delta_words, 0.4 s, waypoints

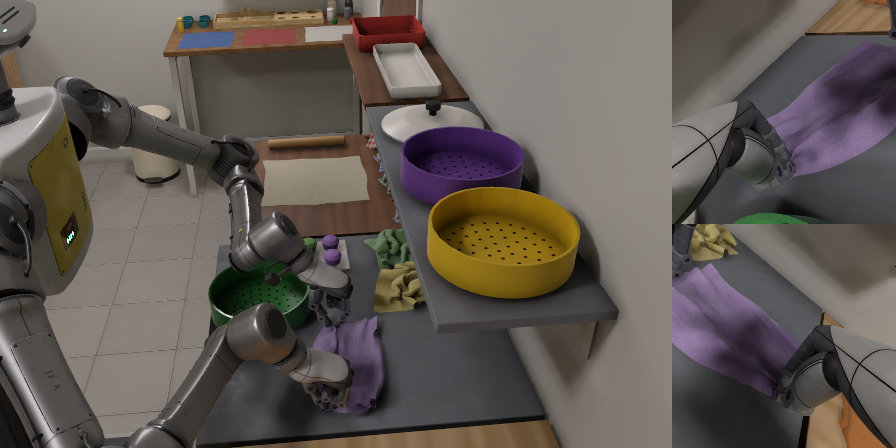R -36 903 820, 0 100 0, 99 -1 12, 0, tips 17 42 133, 18 58 134, 7 49 68, -12 47 60. L -32 904 1044, 0 100 0, -100 0 9, 0, tips 17 -42 132, 18 -59 133, 7 -49 68, -11 -46 60. Base. Camera 919, -1 54 84, 100 3 0

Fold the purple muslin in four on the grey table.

R down 1 near 1 tipaway 0t500509497i501492497m500499501r500500500 L down 1 open 1t500493498i501507498m500501500r500500500 B500500500
